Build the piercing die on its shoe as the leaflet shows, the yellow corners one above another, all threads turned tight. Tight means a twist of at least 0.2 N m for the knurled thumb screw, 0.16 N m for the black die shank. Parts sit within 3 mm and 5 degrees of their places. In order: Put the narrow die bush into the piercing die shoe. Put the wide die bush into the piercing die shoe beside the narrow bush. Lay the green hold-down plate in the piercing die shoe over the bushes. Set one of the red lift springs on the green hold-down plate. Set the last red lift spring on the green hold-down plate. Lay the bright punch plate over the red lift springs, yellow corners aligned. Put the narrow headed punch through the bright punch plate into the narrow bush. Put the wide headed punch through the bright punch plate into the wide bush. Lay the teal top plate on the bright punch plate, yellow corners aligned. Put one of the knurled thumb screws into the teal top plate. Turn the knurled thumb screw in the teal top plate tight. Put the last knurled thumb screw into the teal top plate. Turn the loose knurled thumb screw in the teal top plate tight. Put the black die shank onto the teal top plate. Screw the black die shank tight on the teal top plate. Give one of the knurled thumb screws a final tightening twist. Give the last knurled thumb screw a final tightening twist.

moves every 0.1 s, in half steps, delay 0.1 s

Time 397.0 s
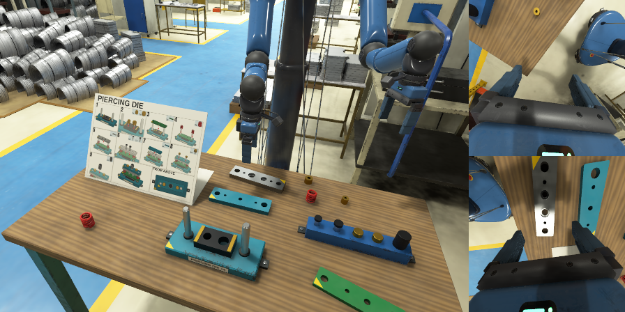C535 R519636447502600497475497403094e527583528 L627602440497600496485503599094e635570517

hold
R493490514496508499500
R480474537487522501500
R465460558480538501500
R453450572475550498500
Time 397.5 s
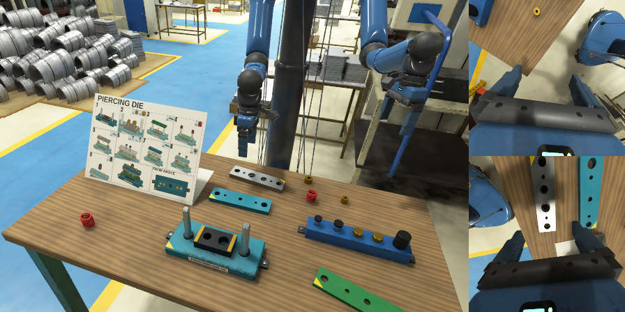C535 R515631454500599488459489409094e527588539 L627602439497600496485503599094e635570517

R441448576472556495500
R429448572470560491500
R419452566466562486500
R411458556464562482500
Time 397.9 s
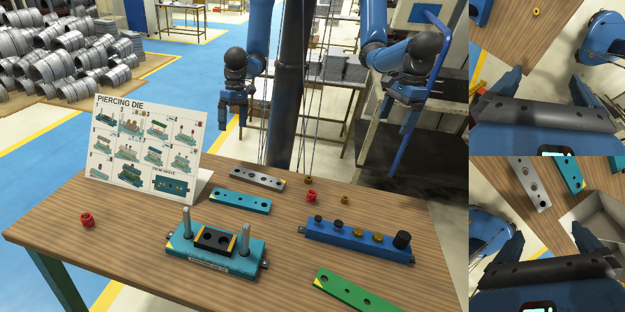C535 R499620470497593465423475441094e529592560 L627602440497600496485503599094e635570517

R402466544461562478500 L500500500
R393470536461560476500
R390476527463556472500
R389482517463552470500
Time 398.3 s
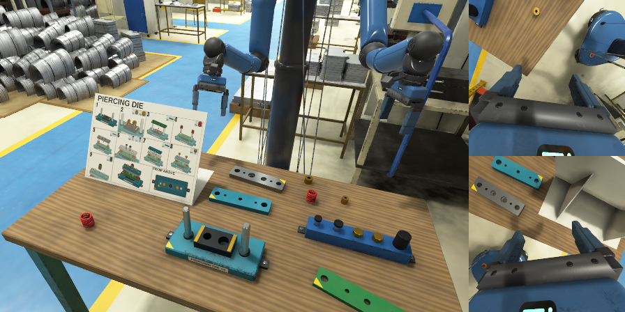C535 R476613478493581441402483488094e531593568 L627602440497600496485503599094e635570517

R404490509468542473500
R426494505476530479500
R456496501486518488500
R484498499495506497500
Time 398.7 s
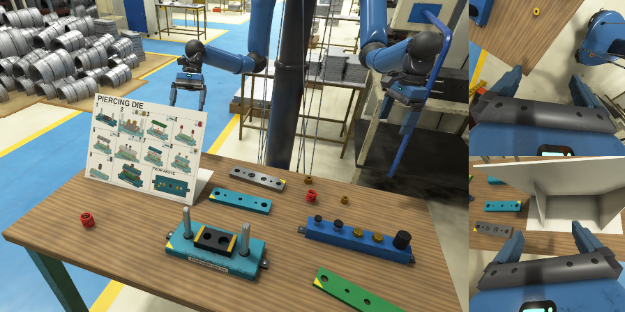C535 R460611479490570429401500514094e528593566 L627602440497600496485503599094e635570517

hold
R502500501500500500500
hold
B501500498
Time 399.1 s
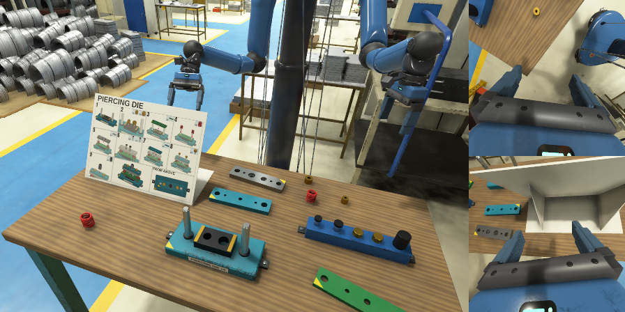C535 R460611479490569429401500514094e528593565 L627602440497600496485503599094e635570517

B504499494
B508497488
R499500497 B512496482
B516495476
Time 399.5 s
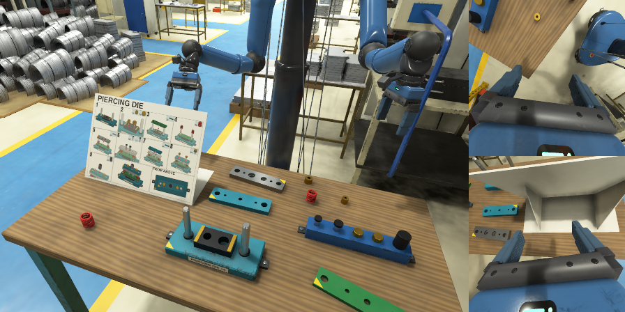C535 R455611481487569429402500518094e526593564 L622602436497600496488504599094e631570512

B519494470
B522492465
B525491460
B528491456
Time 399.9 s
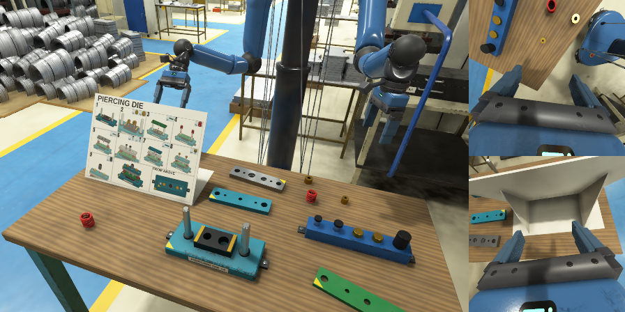C535 R441611484480569431404500528094e521593561 L602602422497600497499503600094e620570498

B530490453
B531489450
B533488448
B534488446
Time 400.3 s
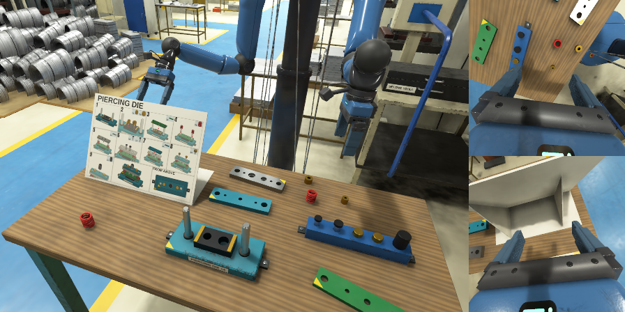C535 R422611493469569435410500543094e513593556 L571602407496600497514503599094e600570479

B535488445
B535487444
B535487444
B534488445
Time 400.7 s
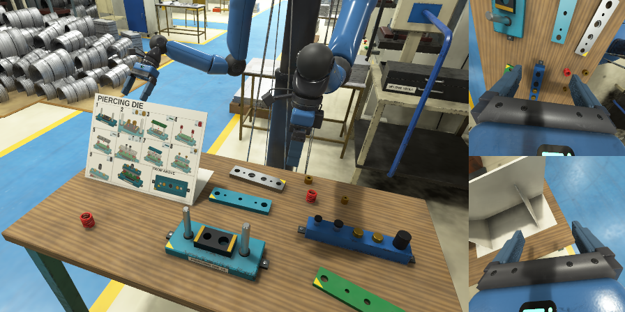C535 R402611507458569441418500558094e503593553 L534602396496600498531503595094e575570462

B533488447
B531489450
B530490453
B528491456
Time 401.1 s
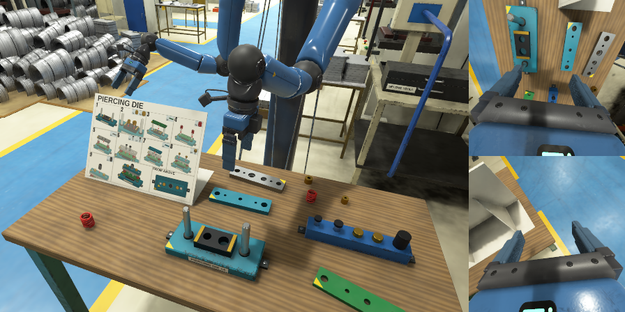C535 R387612522450570449429500570094e493593552 L499602392496600499546503589094e551570450

B525491460
B522492465
B519494470
B516495475
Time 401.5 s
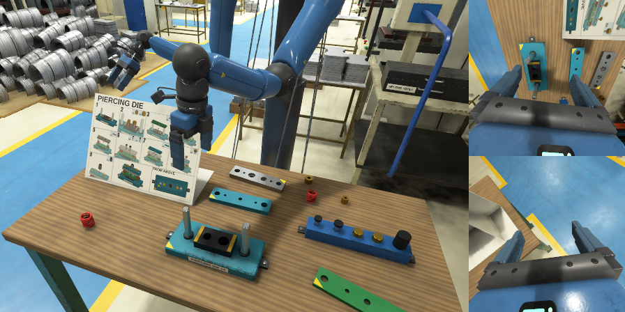C535 R377612534444570454437500578094e486593552 L474602392496600499556503583094e532570444

B512496480
B509497486
B505499493
hold
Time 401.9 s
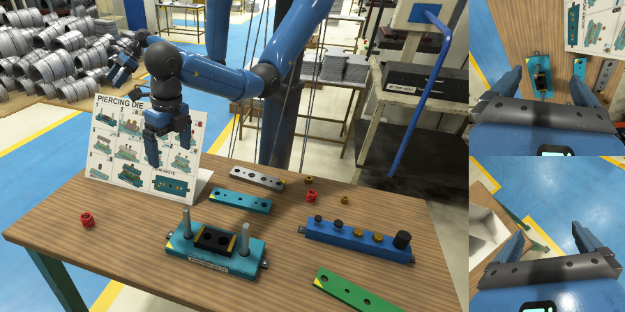C535 R374612539442570457440500580094e484593552 L464602393496600499559503581094e524570442

hold
hold
hold
hold
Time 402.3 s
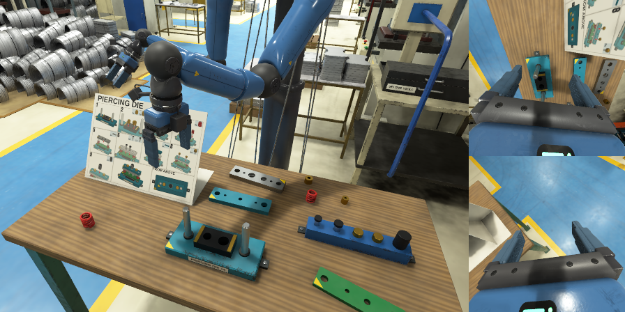C535 R374611539442569457440500580094e484593552 L465602393495600499559503581094e525570442

hold
R498472499 L529512503493516500497
R500438500 L562524508486536500492
R503412502 L590534513483550496500
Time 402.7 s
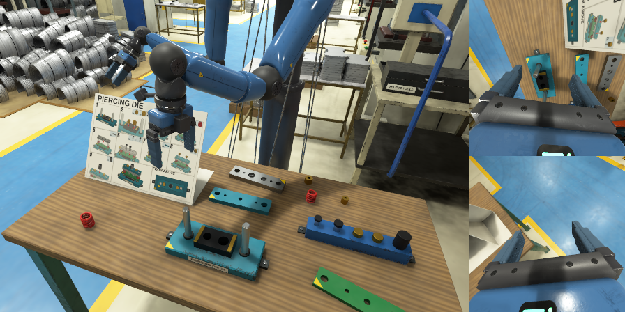C535 R373605539442569457440500580094e482592552 L471605394495600494569507572094e530576446

R503396502 L608538516482560488487
R502390501 L616542518485562480500
R500398500 L616544518488564475492
R498422499 L614544517494564469500
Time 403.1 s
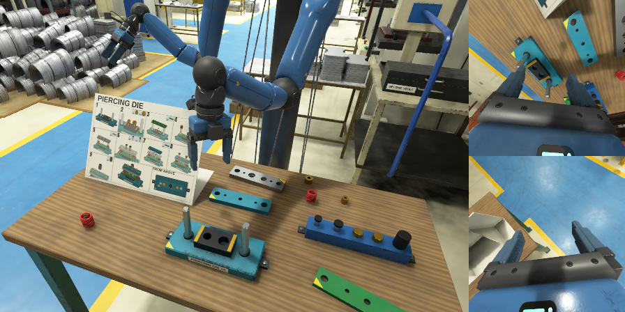C535 R374582540442569457440500580094e470591554 L496614398502599483595503531076e547587459

R498446499 L614544517500562464495
R498470499 L616544518505562460500
L617544520511560459495
L619542521518558456500
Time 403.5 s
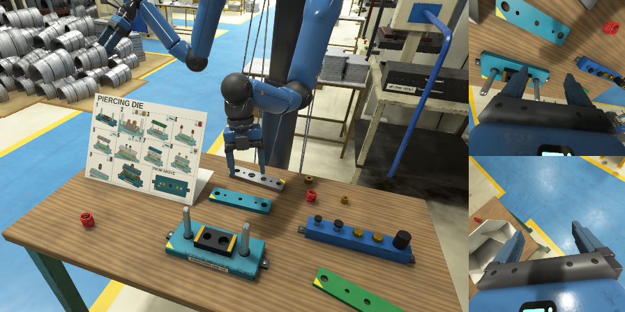C535 R374574539442570457440500580094e464589555 L521624402522596481595475483066e560591470

L618540522525556456495
L620542524531554458500
L620542524537552457495
L617540524545548458500
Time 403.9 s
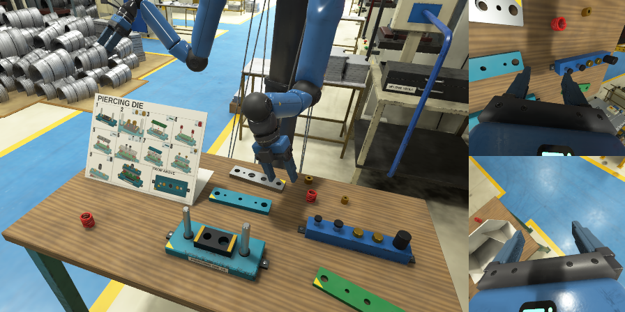C535 R374574539442569457440500580094e464589555 L548633408545588489568458440056e568593478

L616538526549544461495
L617540524551542465500
L615540523550540469495
L613538522547542474500
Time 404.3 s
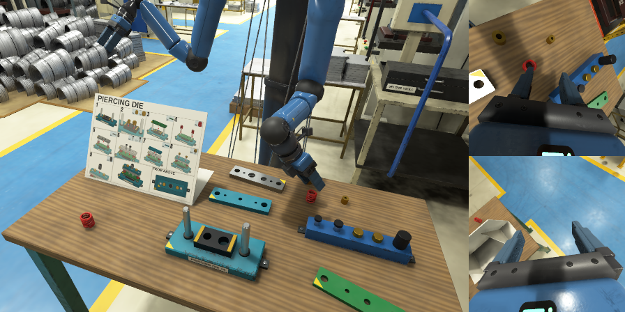C535 R374574539442569457440500580094e464589555 L574642413566575502533474409046e571593483

L607536520545542477500
L588530517535534480500
L563522511525524488500
L531512504515512493500
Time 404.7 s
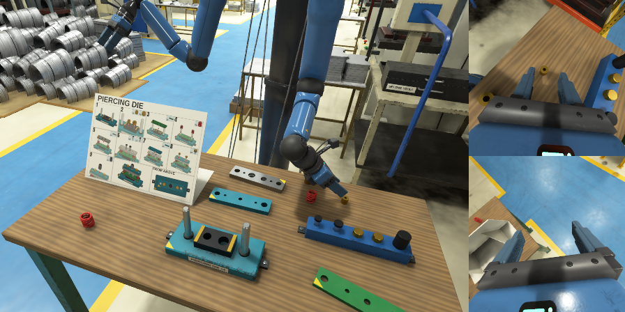C535 R374574540442569457440500580094e464589555 L593648417576565504506498400046e573592489

L509504501504504498497
hold
L501500498498500499500
hold
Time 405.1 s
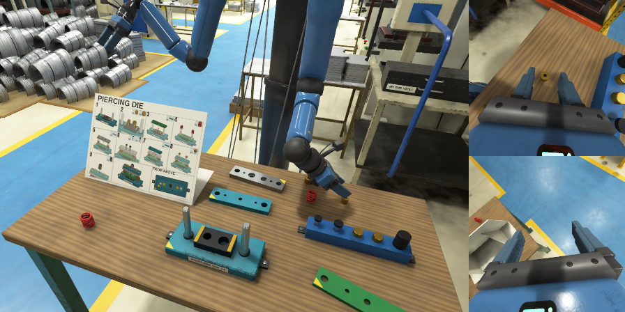C535 R374574539442569457440500580094e464589555 L595649417577564503504500400046e573592490

hold
hold
hold
L514518500500500500496
L528538502500500500490
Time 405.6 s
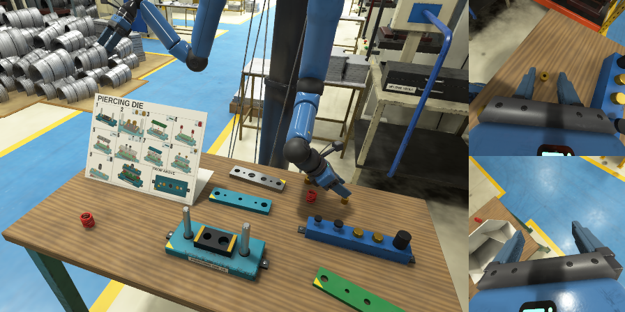C535 R374574539442569457440500580094e464589555 L595649417577564503504500400039e572592490

L525542502
L516536501
L507522500
hold
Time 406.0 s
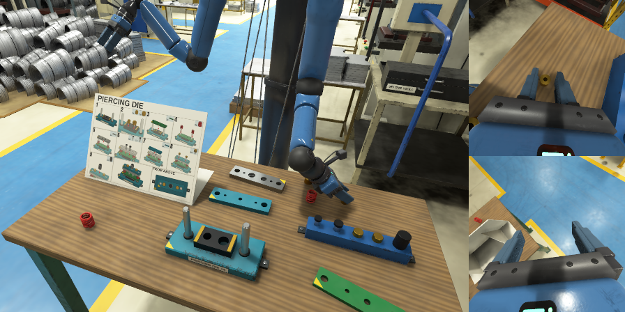C535 R374574539442569457440500580094e464589555 L600658418577564503504500400033e572592489

hold
L499500502502500501466
hold
hold
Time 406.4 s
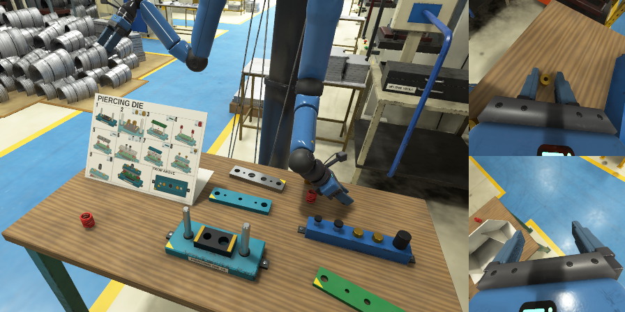C535 R374574539442569457440500580094e464589555 L600658418576564504504501400033e572592489

hold
hold
hold
hold
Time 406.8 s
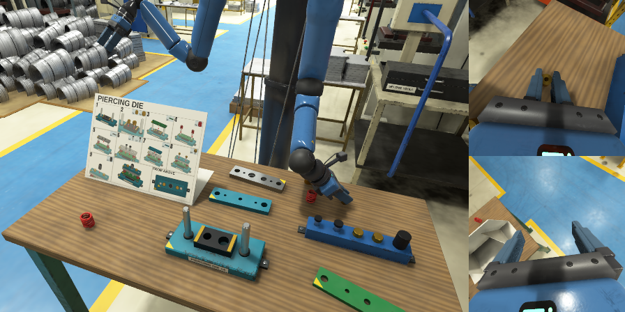C535 R374574539442569457440500580094e464589555 L600658418576564504504501400020e572592489

hold
L489472495501504503500
L472450488504512508500
L439456473509526518500
L406472457514542526500
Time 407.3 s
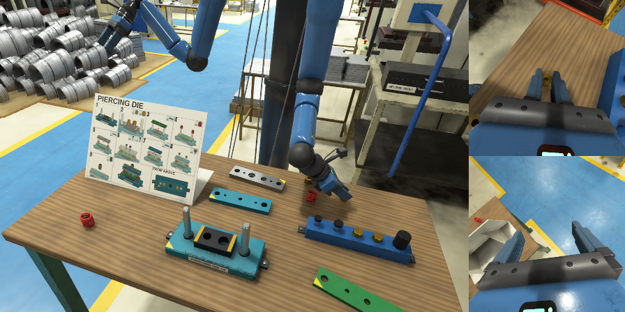C535 R374574539442569457440500580094e464589555 L595652416573568500497503400020e573592490

L388484450515550527500
L385490448511554527500
L384492447507558524500
L382494449505560521500
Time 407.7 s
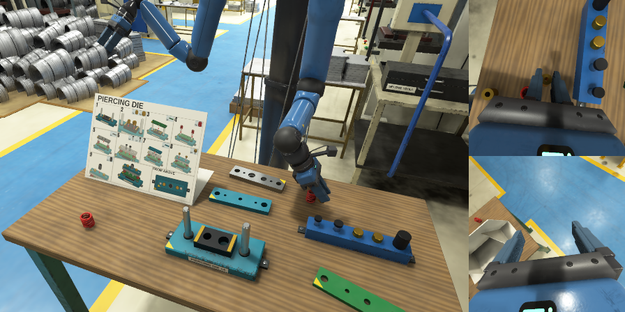C535 R374574539442569457440500580094e464589555 L571648405555582482458508410020e573593487

L381492448502560518500
L381490448498560518500
L381490448493562514500
L382492449490562510500
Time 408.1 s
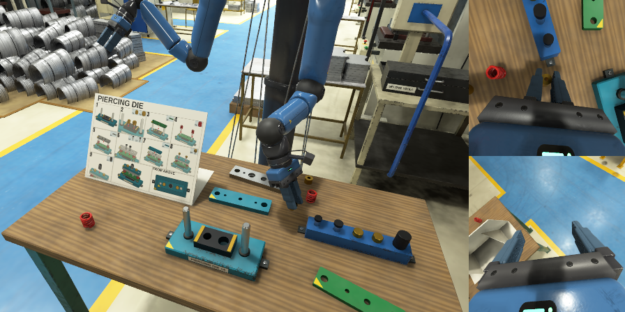C535 R374574539442569457440500580094e464589555 L544646393531587462422500438020e570593482

L382490449485560507500
L382490449482560505500
L381490448477560501500
L381490448474558499500
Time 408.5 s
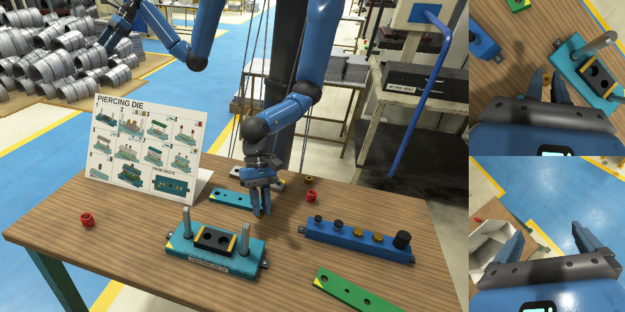C535 R374574539442569457440500580094e464589555 L518644382506582444402493480020e565592476

L384490450471554497500
L391492454469550496500
L411494464475540495500
L436494473479528495500
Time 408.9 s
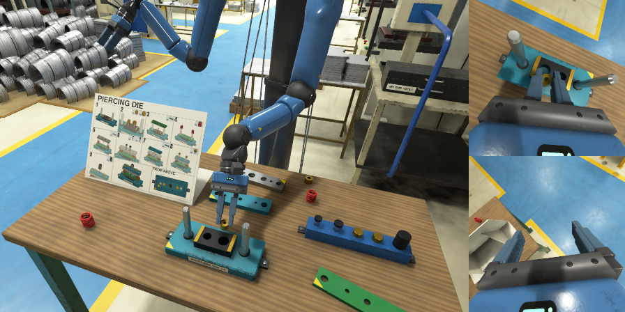C535 R374574539442569457440500580094e464589555 L494642371483569430402497520020e558591469

L466496486487516498500
hold
hold
hold
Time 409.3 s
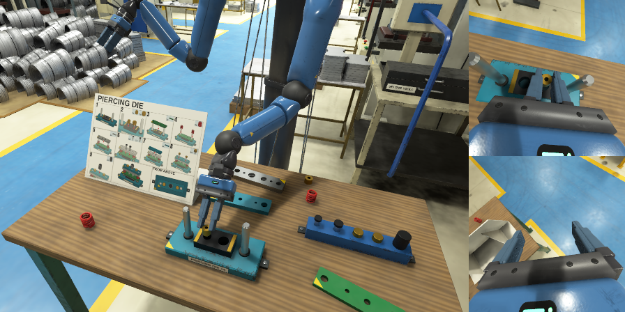C535 R374574539442569457440500580094e464589555 L488641368477564426405500530020e557591468

hold
hold
L500502500
L500506500
L499510502
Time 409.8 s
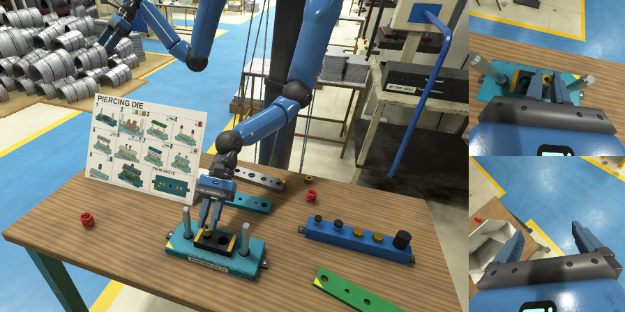C535 R374574539442569457440500580094e464589555 L488642368477564426405500530020e556591468

L501510503
L501508503501500498500
L499510504
L498510503
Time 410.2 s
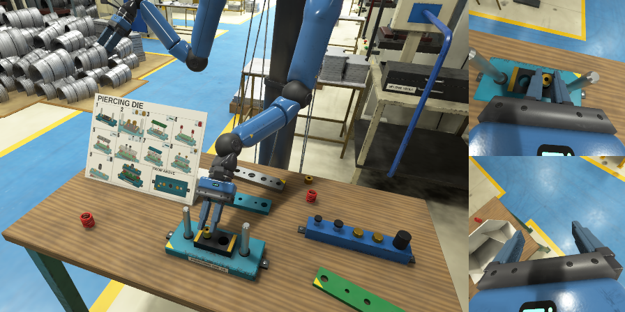C535 R374574539442569457440500580094e464589555 L488644369478564427404501530020e556590468

L499510502
L500510500502500501500
L502512501
L502512501500500500512
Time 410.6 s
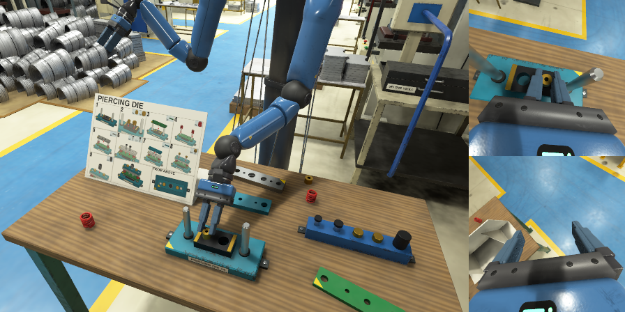C535 R374574540442569457440500580094e464589555 L488646369478565427404500530020e556590467

hold
L498502499
L500500500
L499498502
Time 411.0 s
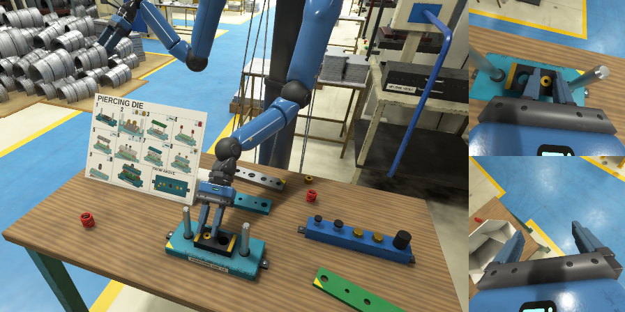C535 R374574539442569457440500580094e464589555 L488648369478565427404501529032e556590467

hold
hold
hold
hold
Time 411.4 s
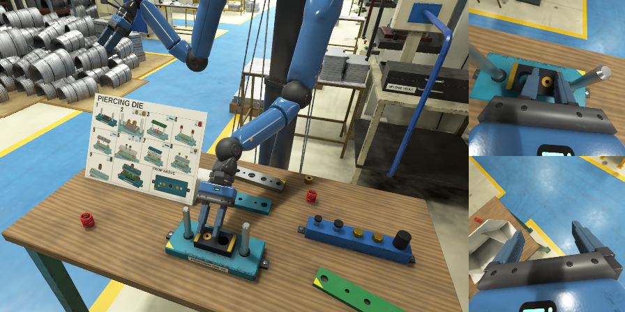C535 R374574539442569457440500580094e464589555 L488648369478565427404501529032e556590467

hold
hold
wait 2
L510482524502498501500
L528468548504492501504
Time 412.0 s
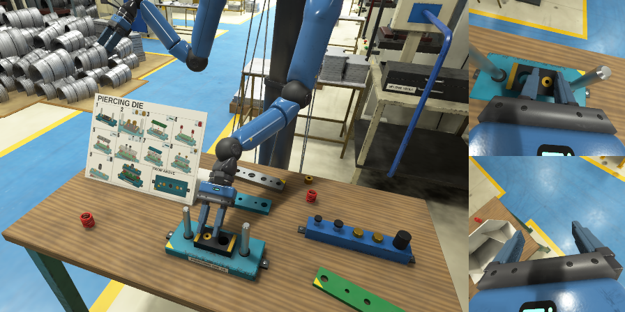C535 R374574539442569457440500580094e464589555 L488647370478565427404501529032e557591469

L557478568509482501500
L584494579513472502505
L596504583513468502500
L599508582512466501507
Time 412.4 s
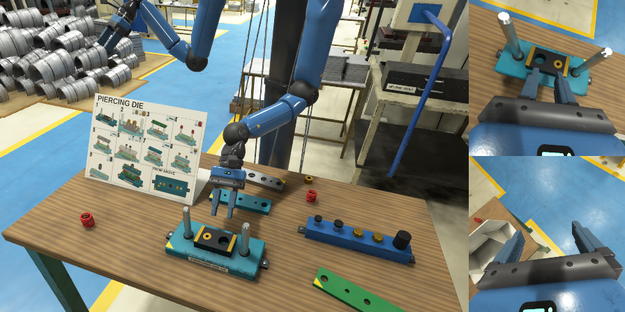C535 R374574540442569457440500580094e464589555 L502643386489570429401498514037e570593482

L599510582510464500500
L597510581508464498503
L599510582507464497500
L599510585506462499500
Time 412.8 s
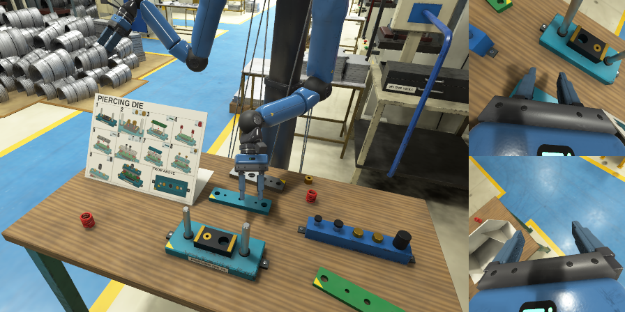C535 R374574539442569457440500580094e464589555 L524645404507575434401498487042e585591492

L599510585504462498500
L601508583502462497504
L599508582499462497500
L597508581498464496500
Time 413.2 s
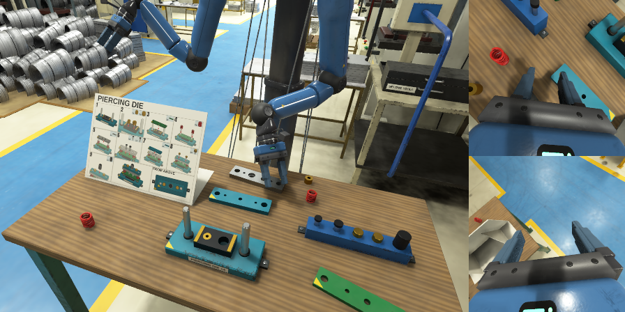C535 R374574540442569457440500580094e464589555 L545647423525576440408499460046e600586498

L596508583496464495500
L593506580496464495503
L577504565496472495500
L554504544496480495500
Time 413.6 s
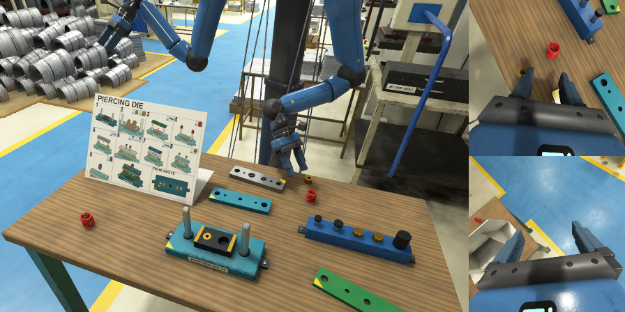C535 R374574539442569457440500580094e464589555 L565648441542574447422500438049e614580495

L530504523497488498500
L510500507
hold
hold
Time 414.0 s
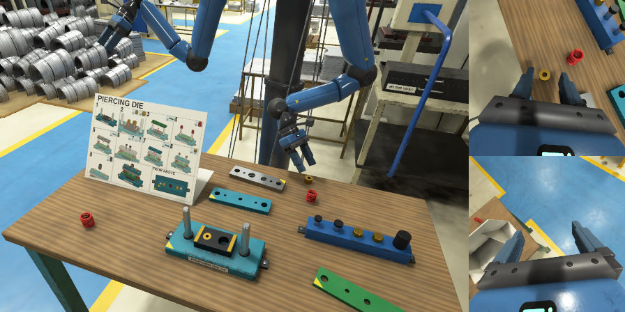C535 R374574539442569457440500580094e464589555 L571649445546572448426499433049e617579492

L510520490501500498496
L521540480503500499490
L518544484
L510538490500500500500
